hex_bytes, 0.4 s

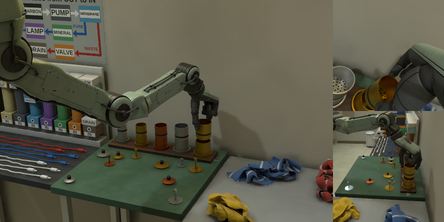R 114 747 1812, -1 100 0, 63 1 78, 35, tips 19 20 149, 20 93 150, 8 54 76, -13 51 67. Base. Camera 895, -1 36 93, 100 4 0

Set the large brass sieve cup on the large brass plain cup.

80180783A800800800D57800800800800800800800800800800800800800800800
